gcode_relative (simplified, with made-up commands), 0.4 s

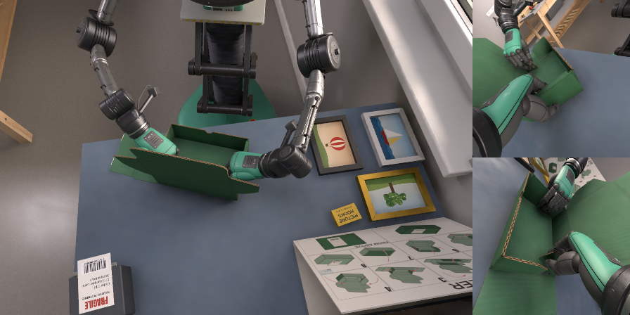R 585 -97 854, 23 3 -97, 46 88 14, 0, tips 15 42 124, 21 54 126, 3 53 125, -12 52 119, -28 50 109. L 583 105 845, -2 -8 -100, 19 98 -8, 4, tips 19 -38 123, 20 -57 124, 4 -57 124, -13 -56 121, -28 -57 109. Base. Camera 881 113 1626, -40 -3 -92, -8 100 0

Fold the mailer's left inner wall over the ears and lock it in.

T1 G91 G1 X-4.3 Y-5.1 Z7.2 A-2.2 B-4.1 C3.3 S0.0
T2 G91 G1 X0.0 Y0.0 Z0.0 A0.0 B0.0 C0.0 S0.0
T2 M100 (thumb) -0.9 3.2 1.5
T2 M100 (index) 0.2 -0.9 0.0
